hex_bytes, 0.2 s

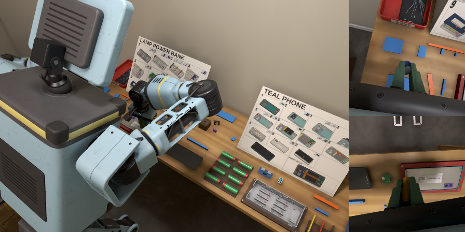R -144 984 821, -1 100 0, -90 -1 43, 13. L -388 989 1085, 25 90 35, 81 0 -58, 10. Base. Camera 1075, -1 75 67, 100 1 0

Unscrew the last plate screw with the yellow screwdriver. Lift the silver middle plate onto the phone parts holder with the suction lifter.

7FE8028018058042FAFFD800800800800800800FF8800800800
